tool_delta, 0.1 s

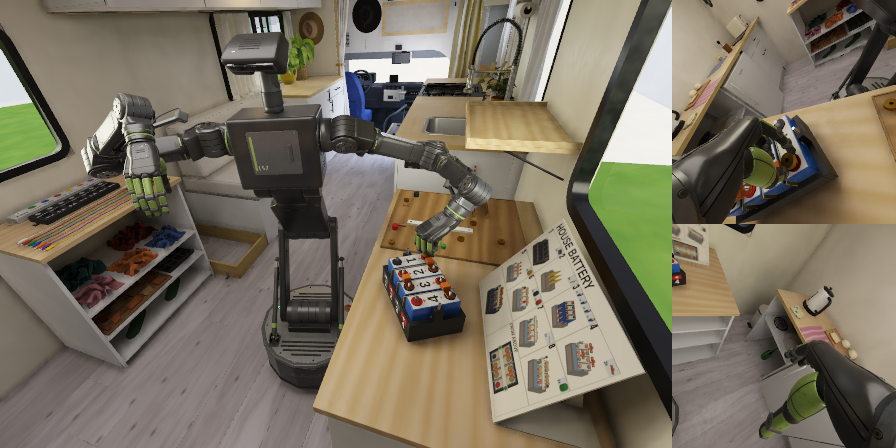R -446 344 658, -1 100 0, 33 0 -95, 96, tips 15 -12 123, 21 106 124, 4 106 125, -13 107 122, -28 104 102. L 231 592 704, 0 100 -1, 99 1 17, 1, tips 3 -35 124, 27 -58 126, 7 -44 69, -10 -42 62, -21 -40 56. Base. Camera 726, -4 56 83, 100 7 0

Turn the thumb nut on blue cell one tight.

R500500500t500500500 L500500501500500500502t495502500i504498500m500500500r500500500l500500500 B500500500
